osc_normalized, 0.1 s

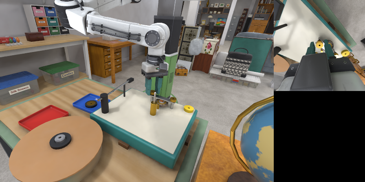R 527 324 922, 0 1 -100, -87 48 0, 34. Base. Camera 981 618 1208, -67 -57 -47, -66 75 4

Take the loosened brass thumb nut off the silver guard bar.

[0.002, 0.001, -0.006, 0.001, 0.001, -0.009, 1.00, 0.000, 0.000, 0.000]
